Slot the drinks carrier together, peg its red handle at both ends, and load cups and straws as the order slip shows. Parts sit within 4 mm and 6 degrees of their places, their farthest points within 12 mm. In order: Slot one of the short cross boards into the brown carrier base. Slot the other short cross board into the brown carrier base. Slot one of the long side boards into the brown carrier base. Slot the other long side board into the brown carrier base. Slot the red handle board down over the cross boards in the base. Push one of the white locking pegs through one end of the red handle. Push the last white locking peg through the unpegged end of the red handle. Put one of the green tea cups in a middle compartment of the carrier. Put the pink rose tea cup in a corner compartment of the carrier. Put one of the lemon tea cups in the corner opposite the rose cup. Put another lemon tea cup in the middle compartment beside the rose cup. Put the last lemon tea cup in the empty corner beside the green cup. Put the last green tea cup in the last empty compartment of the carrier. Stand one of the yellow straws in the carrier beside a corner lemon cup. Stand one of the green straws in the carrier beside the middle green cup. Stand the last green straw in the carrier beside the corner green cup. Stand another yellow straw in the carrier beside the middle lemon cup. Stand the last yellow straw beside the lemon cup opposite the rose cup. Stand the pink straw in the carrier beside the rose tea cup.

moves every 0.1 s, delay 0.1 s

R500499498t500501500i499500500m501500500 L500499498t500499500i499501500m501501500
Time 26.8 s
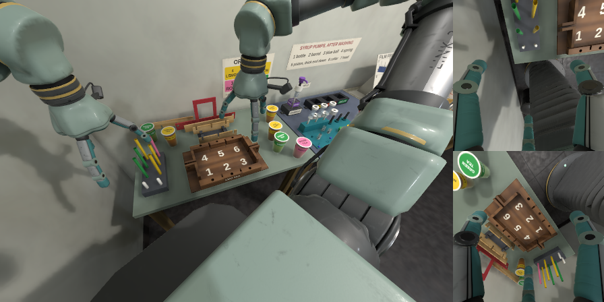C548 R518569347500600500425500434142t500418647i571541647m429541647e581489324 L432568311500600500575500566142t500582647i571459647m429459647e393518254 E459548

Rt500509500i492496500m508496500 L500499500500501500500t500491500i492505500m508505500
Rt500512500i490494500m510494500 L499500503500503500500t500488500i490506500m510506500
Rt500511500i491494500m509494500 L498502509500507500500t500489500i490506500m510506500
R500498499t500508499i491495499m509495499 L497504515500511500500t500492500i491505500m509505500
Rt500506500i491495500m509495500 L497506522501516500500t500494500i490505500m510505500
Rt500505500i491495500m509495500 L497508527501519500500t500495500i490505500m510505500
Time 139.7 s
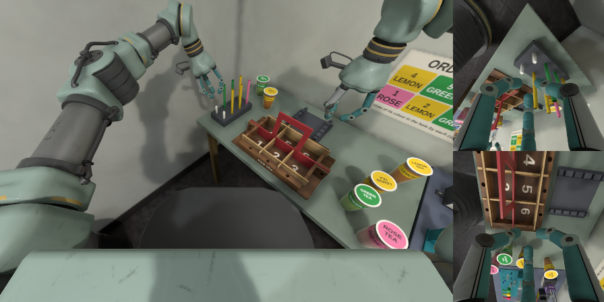C554 R582570337499600500594501534030t500477647i520512646m480511647e627516283 L489588389534594497459517590025t500520647i518490646m483490647e439539326 E500554

L501532506
L500516502
hold
hold
hold
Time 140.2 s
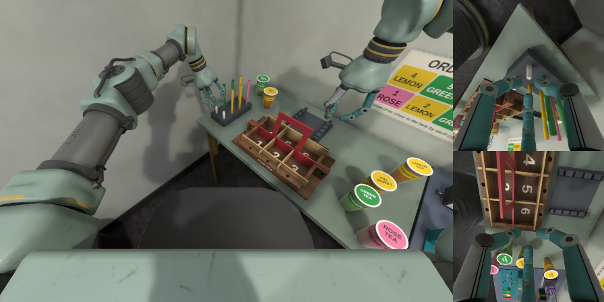C554 R582570337499600500594501533030t500477647i520512646m480511647e627516283 L490599392534594498459517589025t500520647i518490646m483490647e444546327 E500554

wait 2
L498502498501499499500
L498506498
L497513498
L498516498t500495500i497502500m504502500
L499516498t500494500i496502500
L499512498t500494500i496502500m504503500
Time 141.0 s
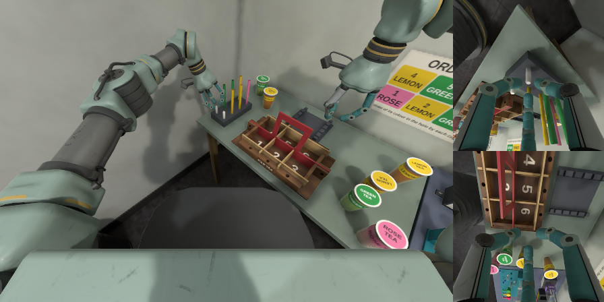C554 R582570337499600500594500534030t500477647i520512646m480511647e627516283 L489603392534594499458517589023t500519647i517490646m483490647e443549327 E500554

L500506498t500495500i496502500m504503500
L499502497i496502500m504503500
Lt500499500i498501500m502501500
Lt500495498i495503498m505503498
Lt500492496i492505495m509505495
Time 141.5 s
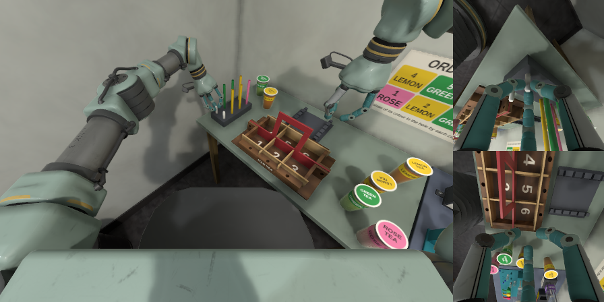C554 R582570337499600500594501534030t500477647i520512646m480511647e627516283 L490606392534594499458517589010t500512647i512493647m488494647e443551327 E500554

Lt500493497i493504496m507504496
Lt500495498i494503497
L499498498
L499493497
L499486497
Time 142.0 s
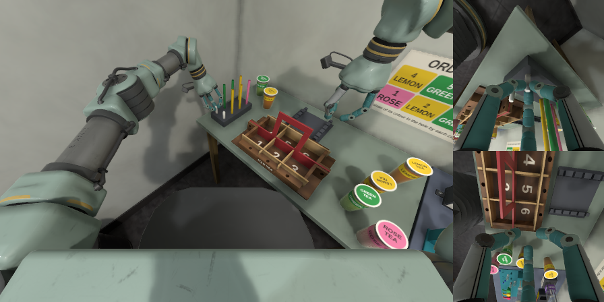C554 R582570337499600500594501533030t500477647i520512646m480511647e627516283 L489607392534594499458517589007t500510646i511493646m490494646e443551327 E500554

L499476497
L499468498
L500458497501501500500
L501452495503502500500i495503497m505503497
L503454492507506501500
